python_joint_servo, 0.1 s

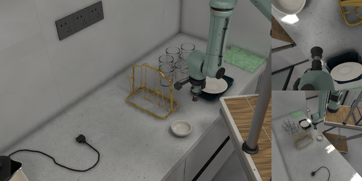R joints -64 42 1 137 -58 1 1, 467 299 97, 0 1 -100, 85 53 1, 40. Camera -520 588 955, 78 -3 -62, -7 -100 -5
arm.servo_j([-1.118, 0.731, 0.020, 2.391, -1.019, 0.014, 0.020])
arm.gripper.move(0.040)

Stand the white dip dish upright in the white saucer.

arm.servo_j([-1.139, 0.744, 0.124, 2.356, -1.059, 0.095, -0.005])
